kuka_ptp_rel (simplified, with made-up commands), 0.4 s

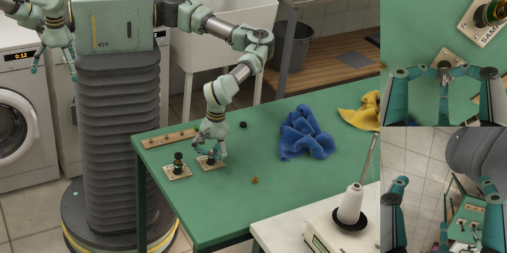R joints 143 47 -110 143 -80 91 148, 262 -193 258, 0 0 -100, 0 100 0, 142, tips 0 -82 147, 71 41 147, -71 41 147. L joints 88 45 -98 95 -122 97 -82, 521 257 39, 0 0 -100, -24 -97 0, 26, tips 0 23 131, 18 -11 131, -17 -9 131. Torso joints 371. Camera 1793 -159 1118, -78 21 -59, 23 97 4

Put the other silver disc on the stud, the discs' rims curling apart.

R: PTP_REL {A1 0.03, A2 -0.01, A3 0.04, A4 0.06, A5 0.04, A6 -0.02, A7 0.07}
L: PTP_REL {A1 0.01, A2 0.05, A3 0.01, A4 0.10, A5 -0.02, A6 0.01, A7 0.05}
L: GRIP(34.0)
L: SET_thumb({thumb_x 0.0, thumb_y 5.3, thumb_z 0.4})
L: SET_index({index_x 4.8, index_y -2.9, index_z 0.9})
L: SET_middle({middle_x -4.6, middle_y -2.6, middle_z 0.9})
